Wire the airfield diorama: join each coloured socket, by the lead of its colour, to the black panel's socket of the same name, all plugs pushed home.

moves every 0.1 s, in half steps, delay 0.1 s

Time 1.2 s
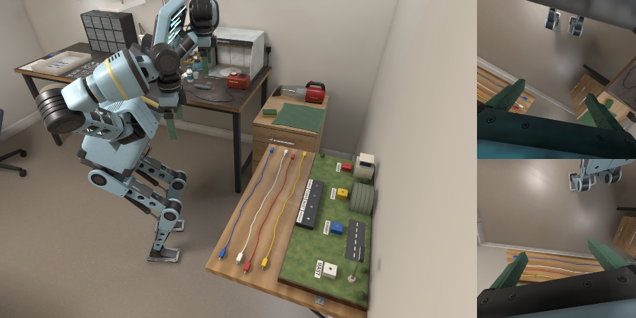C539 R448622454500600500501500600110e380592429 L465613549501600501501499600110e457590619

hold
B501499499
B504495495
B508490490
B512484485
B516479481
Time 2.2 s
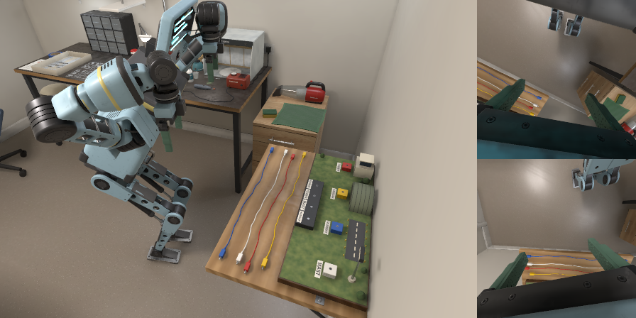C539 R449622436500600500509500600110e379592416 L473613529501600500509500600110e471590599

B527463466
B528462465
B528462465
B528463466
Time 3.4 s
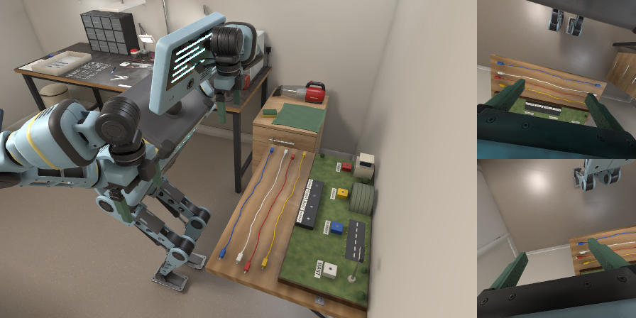C539 R441622374500600501535499594110e368592374 L490613457501600501535499594110e506590526

B504495495
hold
hold
hold
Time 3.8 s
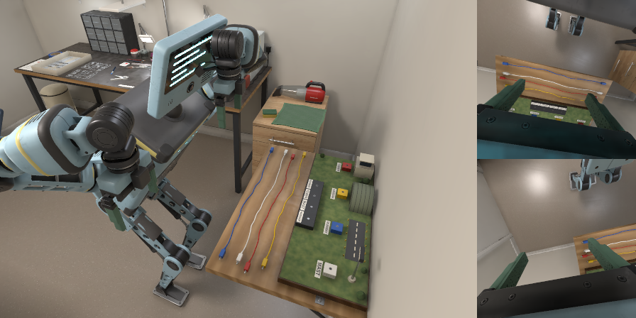C539 R440622370500600500537499593110e367592371 L490613452501600501537499593110e508590520

hold
hold
R500494500e506512479 L500494500e509508491
R499480503e514520455 L498480501e515510481
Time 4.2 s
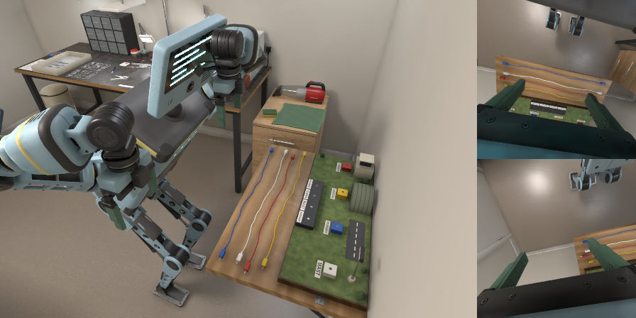C539 R440622370500600500537500593110e367592371 L490613452501600500537499593110e508590521

R500464500e519514448 L497464499e506488486
R499452498e520498459 L498452501e493464495
R498450501500500500500e518484473 L499448503499500498500e488456499
R499456503e512478483 L499454503e491458500
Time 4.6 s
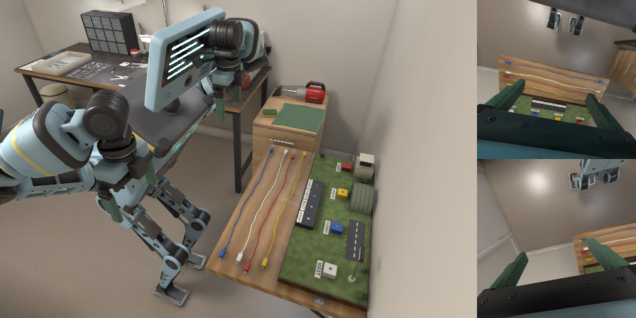C539 R439615370501600500537500593110e371594362 L489605452501600500537500593110e509587518

R500462500e509474487 L502462499500500500500e494460501
R502468499e507474488 L503468496e496462502
R504478498e506478486 L503480496e500470504
Re505492491 L502494499501500502500
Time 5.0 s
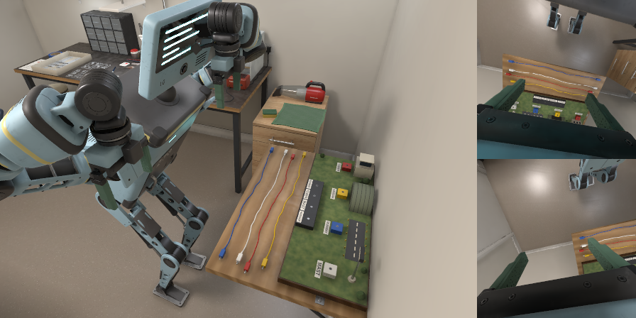C539 R439606370501600500537500593110e373588359 L489596453501600500537500593110e507578518

hold
R500502500
R500498500500500500500
hold
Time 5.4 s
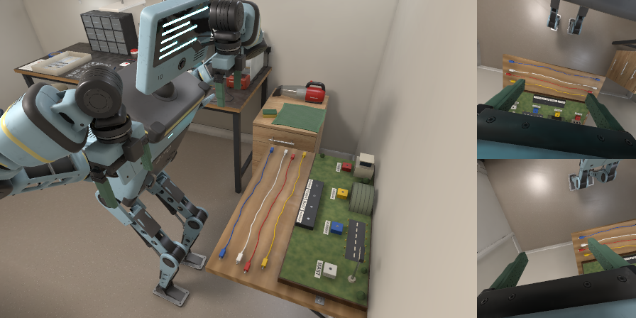C539 R440605370500600500537500593110e373587358 L490596452500600500537499593110e508577519

E501504
E504519
L500500500 E507536
E508543
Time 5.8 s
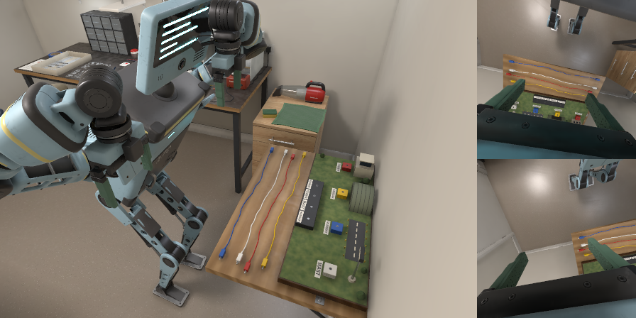C539 R440605370500600500537500593110e373587358 L490595452500600500537499593110e507577518

hold
hold
hold
hold
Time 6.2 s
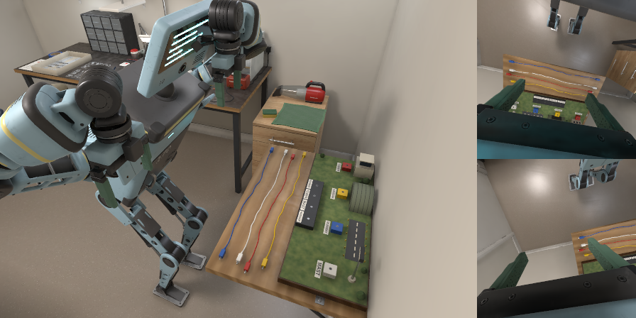C539 R440605370500600500537500593110e373587358 L490595452501600500537499593110e507577519

hold
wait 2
R512516508513506490494e488514497 L510502507500500500494
R524532515525512478488e480538485 L517506512500500500488
R531546521535516471500 L525510517501498497500
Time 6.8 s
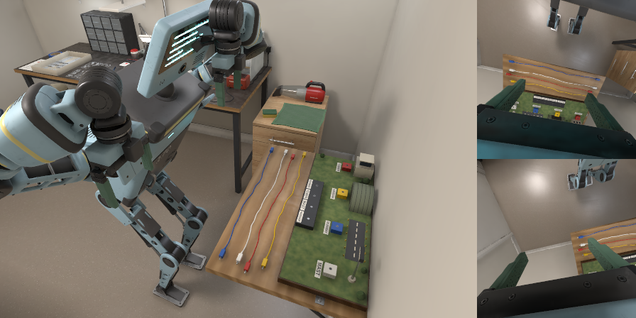C539 R441606371503600504539495592108e372588358 L490596453501600500537499593104e508577519

R539554522541520470494 L531514519501496497494
R544560524547520472500 L535518524503492497500
R546562525548518474494 L538518527502490495494
R550566528547514477500 L539520528503488492500
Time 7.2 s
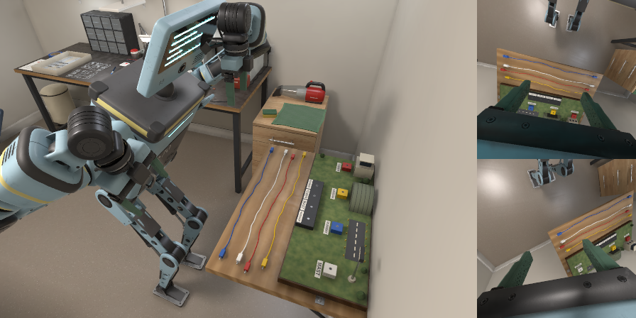C539 R449617375526592531546460579092e371609349 L497598457502600501534498594092e511579524

R555570530546512479494 L544524529505484491494
R566576534548512480500 L553532535506474489500e509504540
R577580540551510481494 L564542544508468483494e500490553
R587580537548510485500 L573552555510460478500e501494556
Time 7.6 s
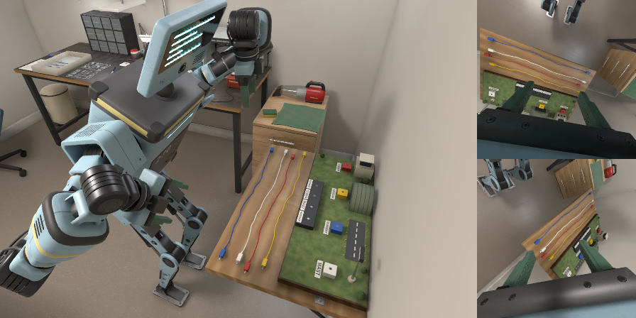C539 R461632382544570556544429555080e381646345 L507604464509600505521493598080e514581531

R593574531542512490494 L582562560511456475494e510510551
R592558520530512499500 L586572560511454475500e515520544
R587542509519510507494 L588576559511454475494
R580530503506508519500e576502494 L583576557511454475500
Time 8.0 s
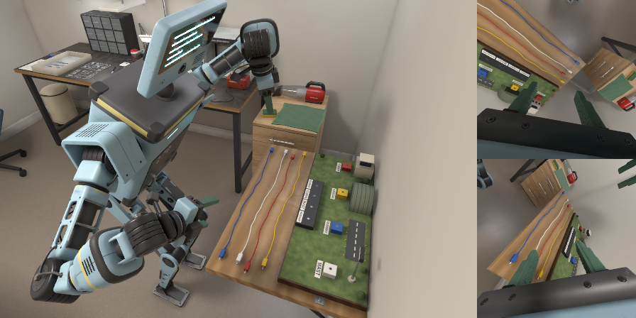C539 R480647389553547571542413526068e388665350 L524617476522596517488485598068e516583542

R579528504501506530494e600496494 L575576554511456475494
R578530507492508541500e612482495 L571578551511458475500
R577540509485512549494 L573584550511456475494e514526507
R569552511478516549500 L571586549511454475500e514526498
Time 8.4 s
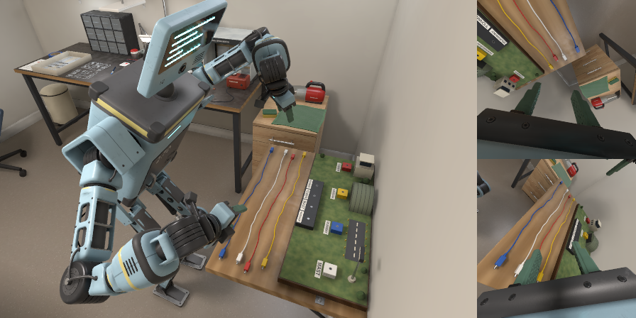C539 R497654390545556569560424522056e408665349 L541634487531589533453484587056e520589547

R558564507476520548494 L565586547511454475494e516530491
R546572499471524544500 L558588542510454474500e513524475
R536574492469528538494 L554588537510454474494e512524464
R528562483464530532500 L547578531509458476500
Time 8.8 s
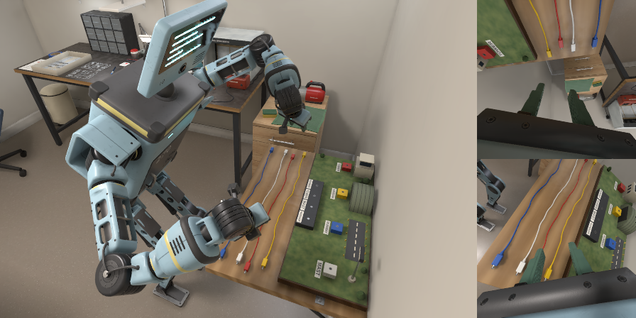C539 R511667392529580552586454523044e428660352 L555653497532580551424489564044e523595544

R522544477460532527495 L536572526509466481495
R517526475457532522500e542470510 L526558519507476486500
R513514475455530518494e538450502 L517546514503486492494
R506508475452528515500e537432499 L512534508502492495500
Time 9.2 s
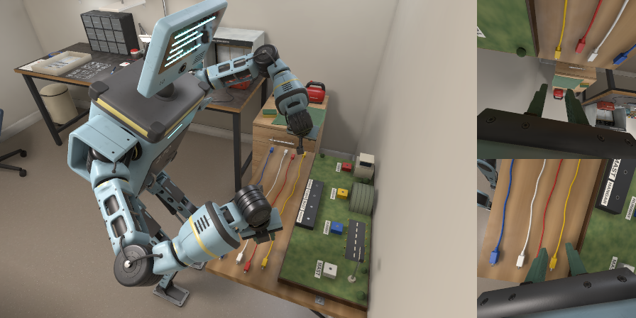C539 R516677388519596521597479510033e438656355 L564668503527572564409498541033e526603537

R503506477450528516500e537426503 L507528506501496497500
R499506478450528516500e543428513 L505524502499498498500
R497506479453528517500e547434522 L505520502
R495506478453526517500e548434529 L503518503
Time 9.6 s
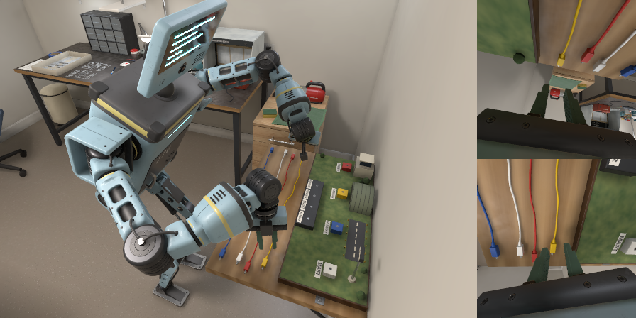C539 R517679383507598482599492494027e447641356 L566675504526571566407500537027e527607536

R494504481453526517500e550436537 L501514502
R492504482453526517500e554448546 L501514502
R491502484455524518500e552456551 L500512500
R492502486463520515500e544464548 L500510500
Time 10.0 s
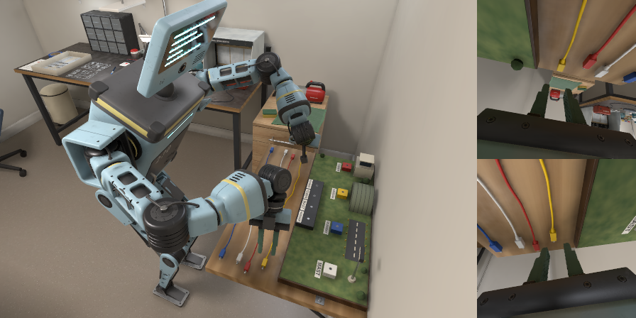C539 R516680379488586450597499476027e457628364 L566678505527571566407501537027e528609536

R493500490472516511500e533476540 L500506500
R495502494483510506500e520490524
hold
hold
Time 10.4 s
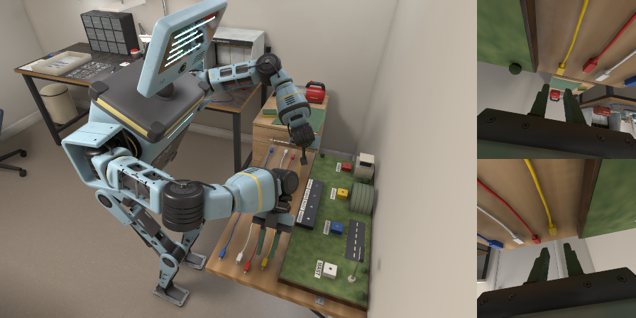C539 R514681376475571434593500464027e465622372 L566680505527571565407500537027e528609536

R500520504e505498506 L499520498502498499500
R501542506e510500513 L498542496502496499500
R500544504501500502500e511498515 L499546498
R501534502e508496512 L500534500
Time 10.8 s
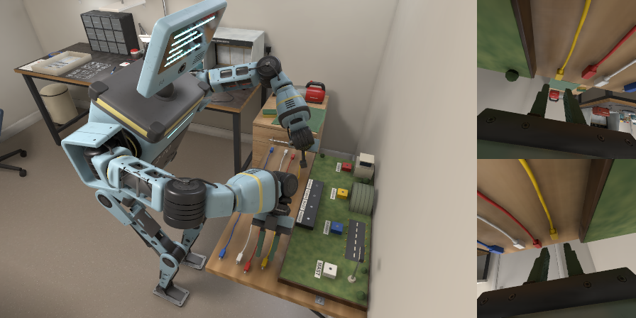C539 R514685377475571434593500464027e466622374 L566684505526570566407500536027e528612534

R501522502e506500508 L500522500
R500512500 L500512500
R500506500 L500506500
R500502500
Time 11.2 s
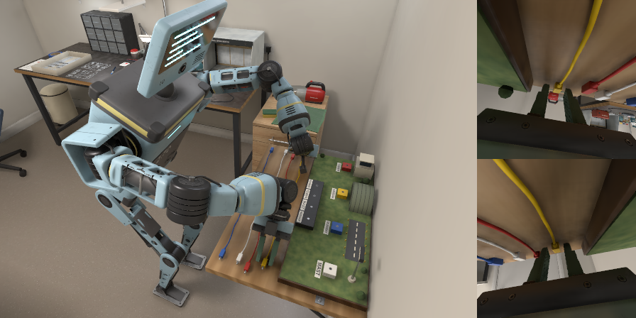C539 R514690377474571434593501464027e467622376 L566690505526570566407501535027e529615533

hold
R500500500500500500473 L500500500500500500473
hold
hold
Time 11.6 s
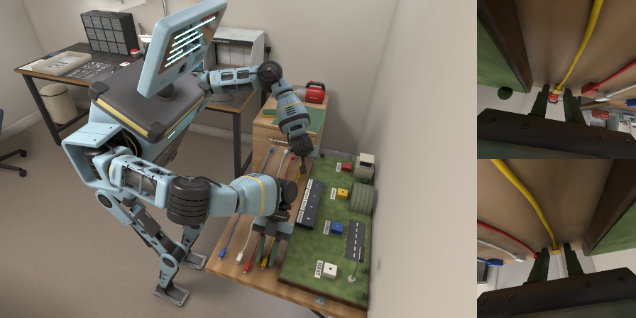C539 R514691377474571435593501464023e467623376 L566690505526570566407501536019e529616533

hold
hold
hold
R503464503506502495500e492460497 L501464493491498500500
R507432506515506489500 L504430485481494502500
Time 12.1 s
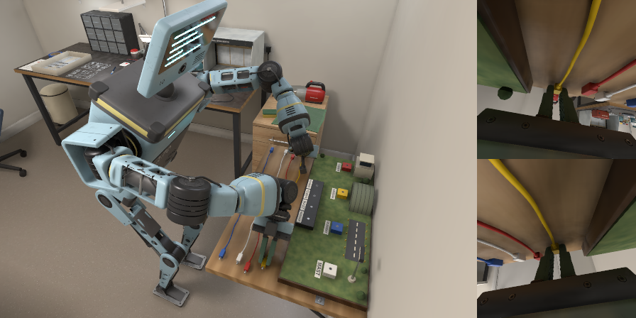C539 R514691377474571434593501464012e467623376 L566690505526570566407501536012e529616533

R510422513526510480500 L507422477468490501500
R511438515534512474500 L509438472457488502500
R518448516537516470500e456472461 L512448464452486502500
R520454520539516469500e458476464 L515454460451486503500
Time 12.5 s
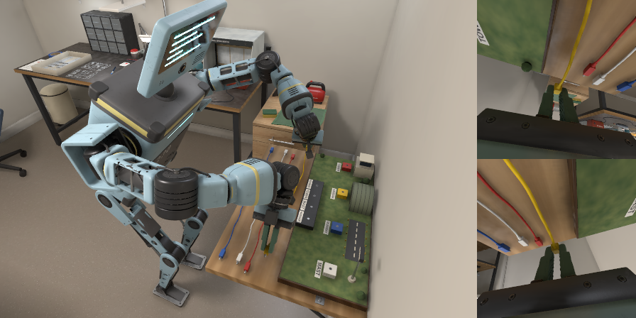C539 R516676379481584449591495458012e461612370 L567676500521583551404507529012e528608541

R523460522539516469500e460490465 L518460457451486503500
R523462522538516467500e460496465 L518464452449486503500
R524470524539514469500e462512464 L518468448449486503500
R527472525539514469500e462522464 L520472447451486503500
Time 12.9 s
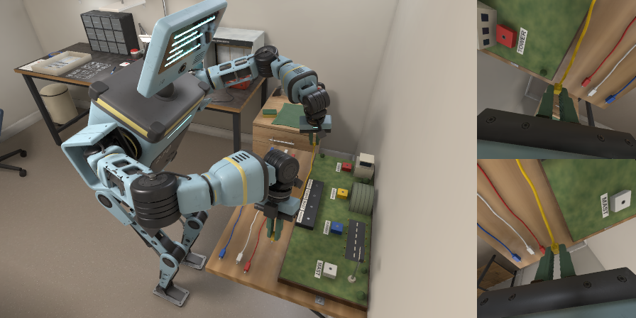C539 R521667384498597477583489445012e453609363 L571666491515597519402512515012e527606549

R528478527539516469500 L521476444451486503500
R528480529538516467500 L521482444451484503500
R528484529538514467500 L521486444451484503500
R528488529539514469500 L520490443451486503500
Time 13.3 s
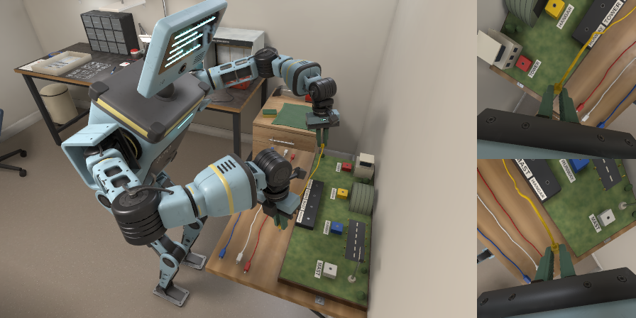C539 R527661390520598505573488432012e445614356 L575661479512598484401512499012e527610554

R528496529539516469500 L520494443450486501500e503528521
R528500527539516469500 L521500444451486503500
R526504528537514470500 L519504445452486502500
R525508526533512472500 L520510447457488502500
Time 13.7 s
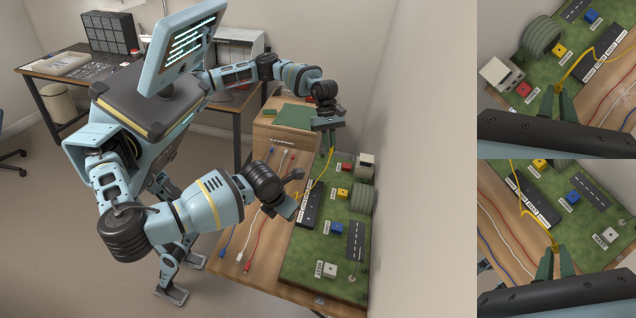C539 R533660396543586528562494422012e438621351 L579660466514586451401507485012e528616557

R525516526523508479500 L517516451468492501500
R521518523516506486500 L517518455478494501500
R514512516 L509512472
L502506490497498499500
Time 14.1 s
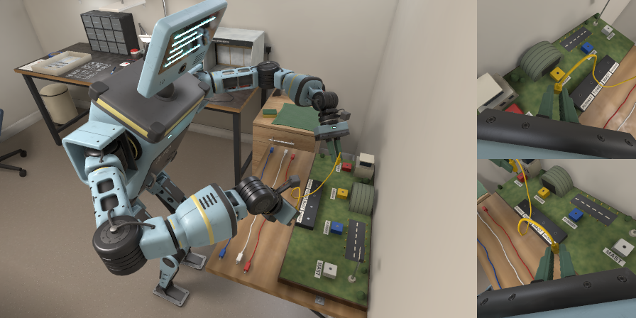C539 R538662402558571539556500417012e435628349 L583662455517572432403501477012e529624556

R500500500500500500500
hold
hold
hold
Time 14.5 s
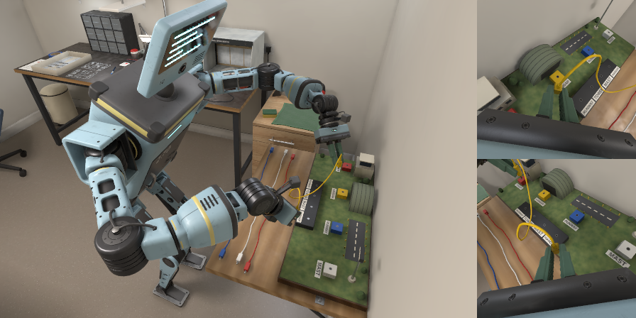C539 R538663402559571540556501417012e436629349 L583663454518571431403501476012e529625556

R513508509 L504508485
R528516518e525500513 L508516470
R539524524e538502520 L512526457500502500500
R540528526 L513532455
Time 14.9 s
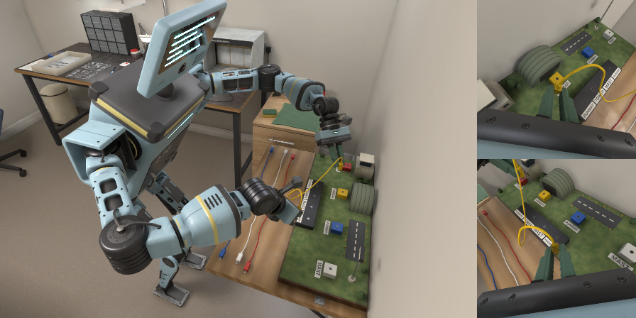C539 R541665404558571540556501417012e439629351 L584665451517571432403500476012e530626552

R534534526502500499500 L509534456498500501500
R528536523 L506536464
R521530517 L504532474
R514526511 L503526481
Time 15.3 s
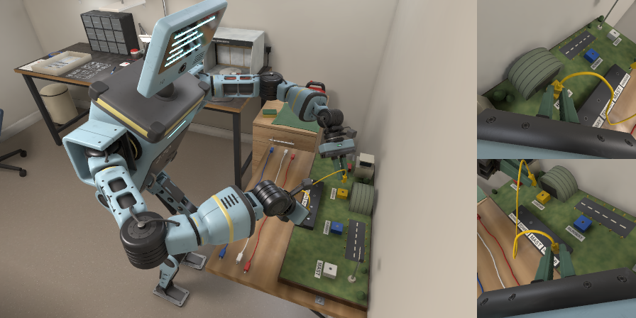C539 R549672410558570541556501417012e446632355 L586672442516570431403500477012e530630542

R508524507 L501522487
R505520506 L500518491
R503520503 L500520496
R501522502 L499522498
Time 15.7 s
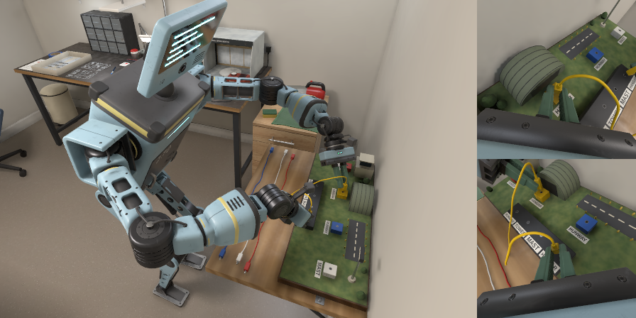C539 R551676411559570540556501417012e449635357 L586677439516570431403500477012e530633539

R501530502 L504532498
R502540504 L503540497
R502538504 L503540497
hold
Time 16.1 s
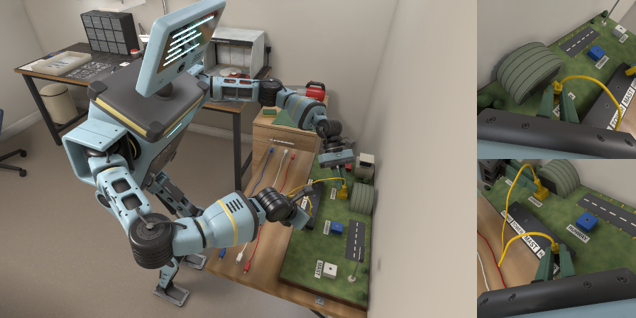C539 R551679411560569540555500417012e448637357 L586679439517569430403500477012e530635539

hold
R501514502 L502514499
R498500501 L500498500
R498496501 L501496502
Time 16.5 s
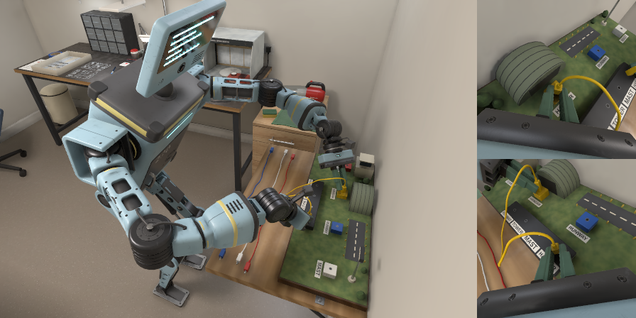C539 R551679411560569541555501417012e448637357 L586679439517569430403500477012e530635539

R498496501498500501500
L501494502
hold
R498496501500500500510 L501494502500500500512
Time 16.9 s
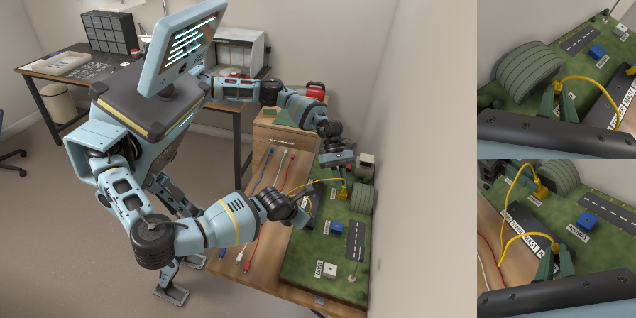C539 R551679411559570540555501417012e449636357 L586679439516571431403499477012e530634539

R498496501500500500508
L499496503
L498504501
R496496495 L499498503
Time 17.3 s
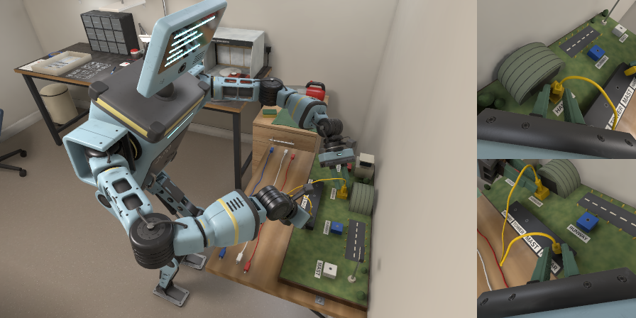C539 R551678412559570540555501417020e448636357 L586678439516570431403500477024e530634539

R477472482499498503500 L492474526504502498500
R456448470494496505500e464460474 L484448551510504498500
R447444465479492516500 L478442563526508499500e500436533
R449454466467488528500 L475454562541512499500
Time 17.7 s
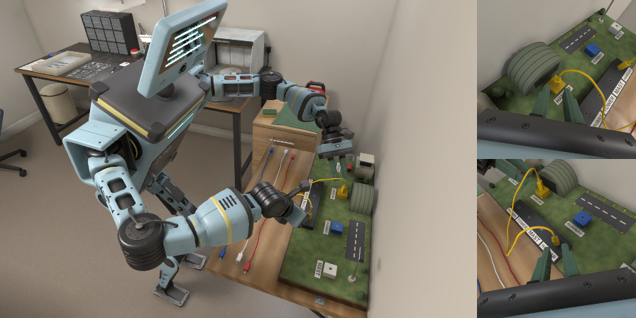C539 R545671407556573538557499418020e444632354 L584671446516574435402502479024e530630545

R455464468462486533500 L477464556549514497500
R457472467461484535500 L475474555554516498500
R454478466459484536500 L469478558554516498500
R450482463458484534500 L466480561554516498500
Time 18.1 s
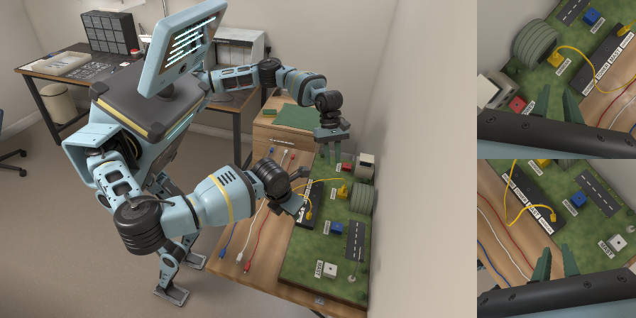C539 R535664400534592520567491426020e446620356 L579664459513592464401510491024e529616544

R447488460458484534500 L463486565554516498500
R447492460458484534500 L460492566554516498500
R444498459458484534500 L457498570554516498500
R443504457460486533500e510472517 L458504572554516498500e489464494
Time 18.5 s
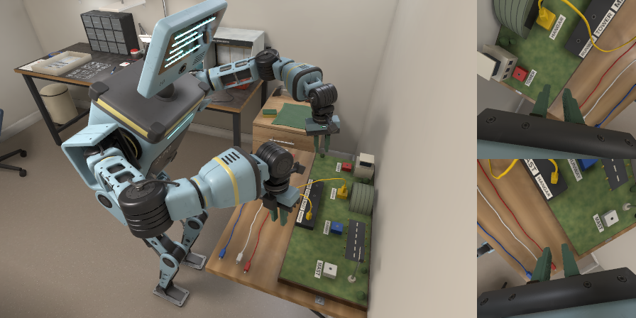C539 R524661391509599492578488438020e449611360 L571661473513599500401513507024e527607542

R445512457460486533500 L455512571553516496500
R446518458458484534500 L454518569553516496500
R448526462458484534500e516480521 L457526565554516498500
R451532465460484533500e518478525 L460532562552516498500
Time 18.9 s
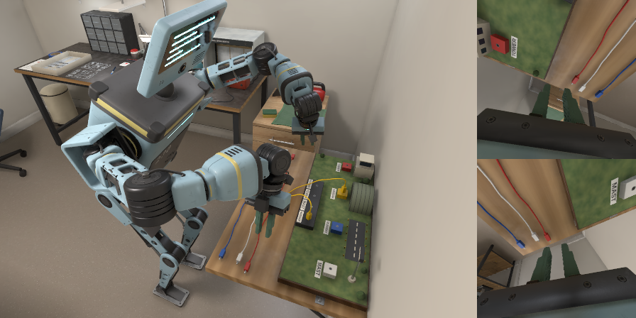C539 R512665382488592463587491451020e451607363 L561664488519592536403511524024e525601541

R457542467461486531500e523498522 L464544556549514497500
R463554473467488528500e528520518 L469554549545512497500
R476558480476490520500e524524513 L480556533532508499500
R486556489487494510500 L487554519518506501500
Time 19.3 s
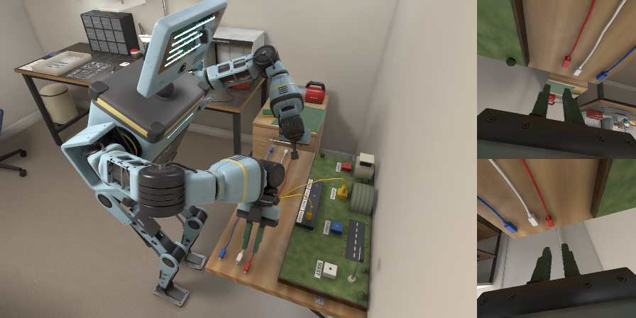C539 R503674375475575438592499461020e456606368 L554674500526574562407503536024e526602536

R494534496495498504500 L493534508507502501500
R497510499498500501500 L496512502
hold
L500500500500500500500
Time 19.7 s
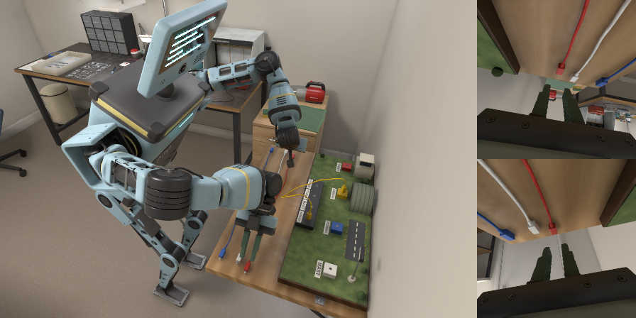C539 R501680374474571435593500463020e459610369 L553680502527571566407501537024e527606534

R501504502 L502504499
R501522502 L502522499
R502540499 L500540500
R502544499 L500544500
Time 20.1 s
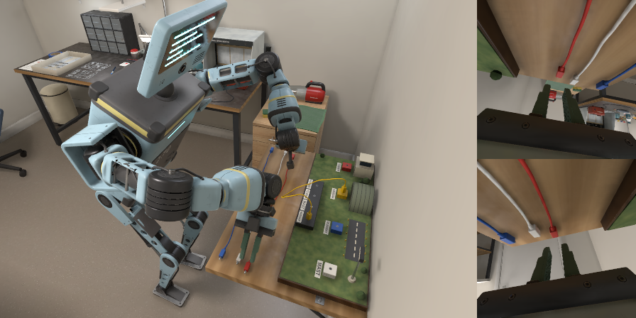C539 R501683375474571435593500463020e459611369 L553683502527570566407501537024e527607533

R500534500 L500534500
R498522501 L500522500
R500512500 L500514500
R500506500
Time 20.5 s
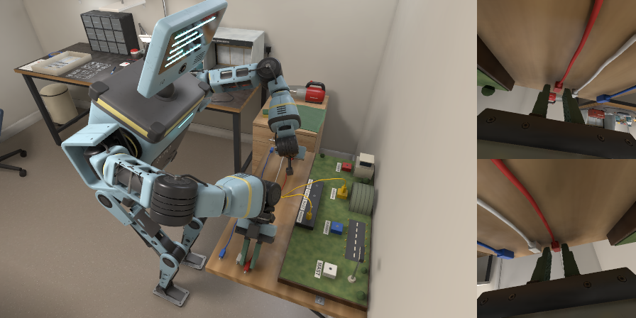C539 R502690375474571435593500463020e461615369 L553689501527571566407501537024e528612532

hold
R500500500500500500480 L500500500500500500476
hold
hold
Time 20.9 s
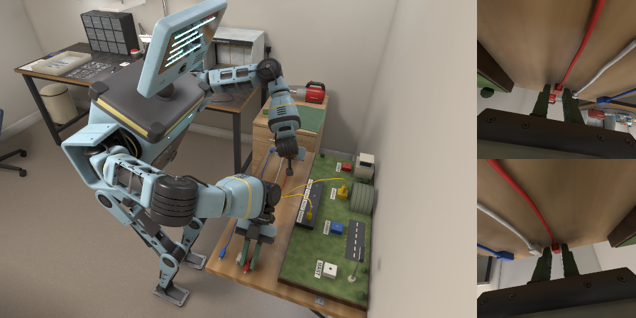C539 R502690375474571435593500463013e461616369 L553690501527571566407501537016e528612532

hold
hold
hold
R506464508506504495500 L505464498491498500500
R512428517514508487500 L512430497481494502500
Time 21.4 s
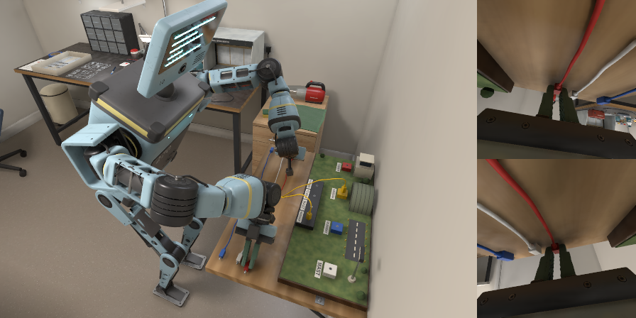C539 R502690375474572435593500463012e461616369 L553690501526571565407501537012e528612532

R520418526522512477500 L520422495468490501500
R524434533530518469500 L525438493458488504500
R531444539535520465500 L532448492451486504500e490476575
R537450543536520464500 L535454491449484503500
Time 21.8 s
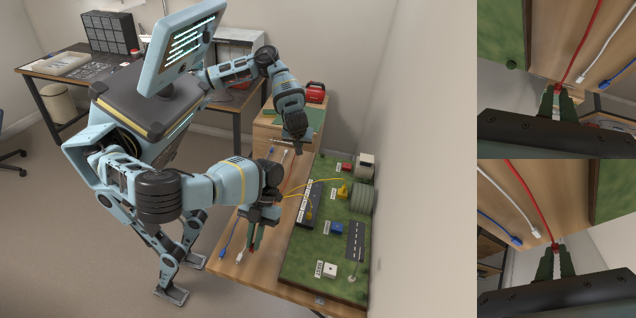C539 R506674381483586452587491452012e455608365 L558674500520586546404507529012e527605544

R539454548535520465500 L539458489451484503500
R542458554535522465500e482492489 L543464489451484503500
R546462558536520464500e485492491 L546468490451486503500
R549466559536520464500 L548472489451486503500
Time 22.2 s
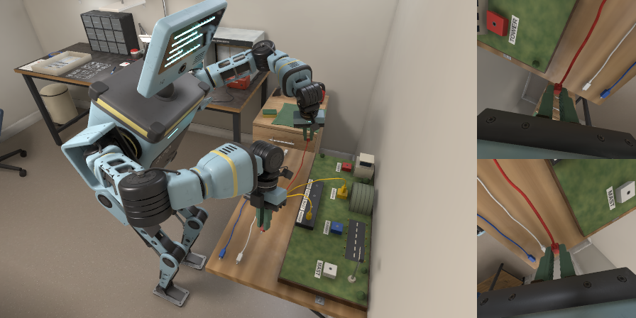C539 R515664392502598478575484436012e450606362 L567666498514598514402513513012e525604558

R550470561536520464500 L549478487451486503500
R550476563536520464500 L549482487449484503500
R551480565535520465500 L551486486449484503500
R551482565535520465500 L552490488451486503500
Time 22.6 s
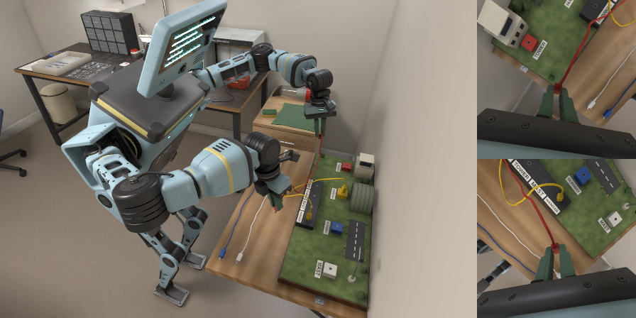C539 R526658405527596502560485421012e447607360 L577660495512597478401512497012e524609568

R550490563534520463500 L552496488451486503500
R550494561536520462500e499520494 L549500487451486503500
R549500564535520465500 L549504487452486502500
R548506562530518469500 L550508489457486502500
